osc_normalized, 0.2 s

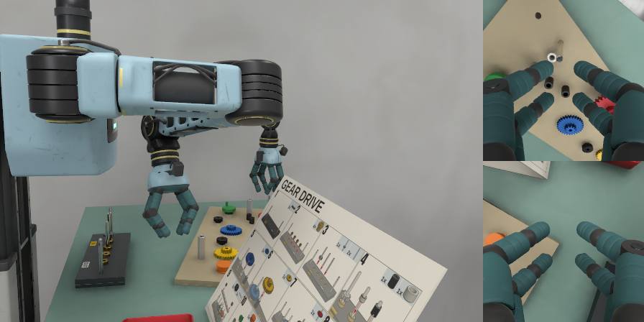R 239 -45 133, 9 -36 -93, -97 -24 0, 24, tips 19 -20 131, 19 20 131, -19 20 131, -19 -20 131. L 566 345 115, 0 0 -100, 53 -85 0, 18, tips 19 17 131, 19 -17 131, -19 -18 131, -19 18 131. Base. Camera 172 -859 424, 24 95 -17, 97 -24 3

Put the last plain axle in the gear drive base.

[0.000, 0.000, 0.000, 0.000, 0.000, 0.000, 0.57, 0.000, 0.000, 0.000, 0.000, 0.000, 0.000, 0.000, 0.000, 0.000, 0.000, 0.000, 0.000, -0.002, 0.006, -0.009, 0.000, 0.000, 0.000, 0.67, 0.000, 0.000, 0.000, 0.000, 0.000, 0.000, 0.000, 0.000, 0.000, 0.000, 0.000, 0.000, 0.000, 0.000, 0.000]
